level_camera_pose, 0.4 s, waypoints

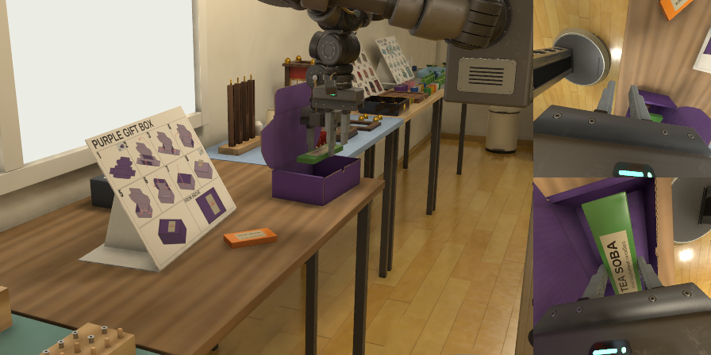R 150 429 1779, 0 100 0, 86 0 -51, 52. L 165 334 1508, 0 100 0, -86 0 51, 25. Base. Camera 546, 0 27 96, 100 0 0
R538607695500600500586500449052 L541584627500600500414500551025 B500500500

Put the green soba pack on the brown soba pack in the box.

R538610694500600500586500449046
